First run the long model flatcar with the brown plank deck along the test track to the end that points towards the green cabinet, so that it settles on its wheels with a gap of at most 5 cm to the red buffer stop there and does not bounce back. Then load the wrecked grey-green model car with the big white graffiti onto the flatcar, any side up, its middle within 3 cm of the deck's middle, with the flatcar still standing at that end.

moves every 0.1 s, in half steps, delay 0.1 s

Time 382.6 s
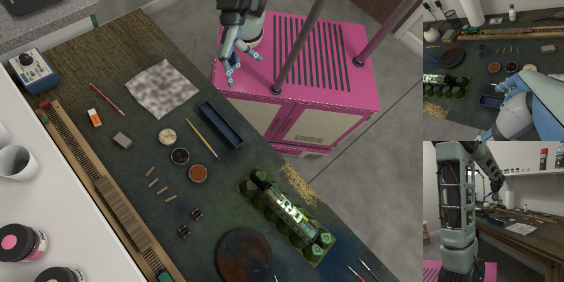C565 R540645366566563460428541444060t513490603i513589604m505536564r491534557l482532551e564578496

R480496471497500504500t500515501i500487501r500500499
R472494459497500506500t500503501i500497501
R464494446497500508500t500513500i500486500m500500498r500500499l501500499
R455494434496498510500t500504500i500496500m500500499r500499500l501500500
R447496425496498510500t500501499i500498499
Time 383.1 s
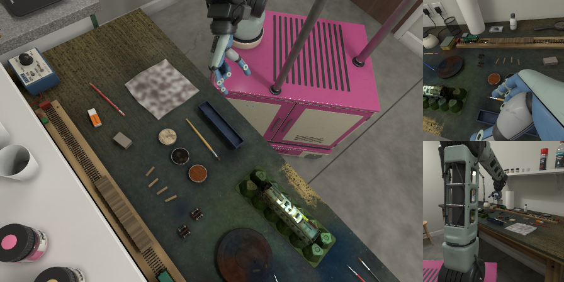C565 R532645356563566459426536443035t513506605i513571606m505536562r491534555l482533550e561579487

R442498420495500509500t500499500i500499500
R438502420494500511500t501513499i501484498m500500499r500501499l500500499
R437504422494500511500t500502500i500499500m500500501r500501500l500500501
R435508421494500511500t500510499i500493499m500500499r500501499l500500499
R433514423494500511500t499494500i499509501m500500501r500500501l500500501
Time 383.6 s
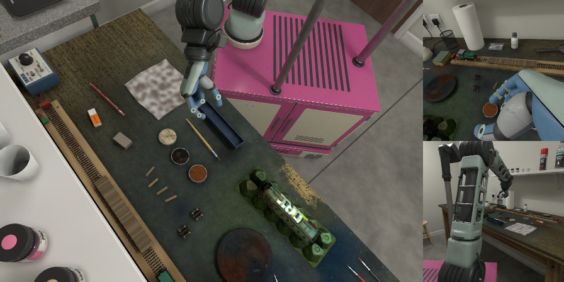C565 R515645334557570458424527441024t513513605i513564605m505536562r492534555l482533550e551584467

R432518427496500512500i499505500
R432522427496500514500
R432528429494500513500e467546426
R431532433494500513500i500501500
R433534435496500514500
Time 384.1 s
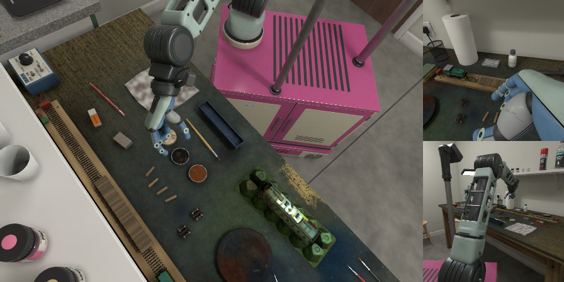C565 R495653314549575456422516440032t512508605i512570605m505536562r492534556l482533550e541595446

R431538437496500514500
R430544441496500514500
R430548445496500514500
R435548449496500514500
R440548454496500512500
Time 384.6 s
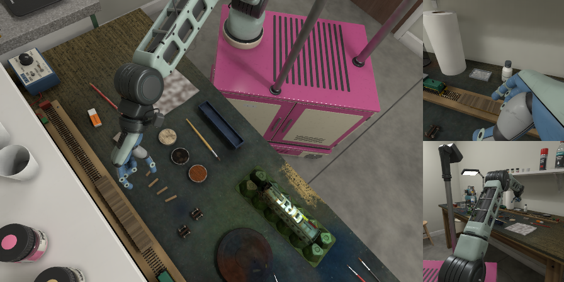C565 R476665298540579454421504439033t512508605i512571605m505536562r492534556l482533550e529611429

R445544461496500512500
R456538469496500510500
R467528479499500508500
R476522486499500506500
R487510492
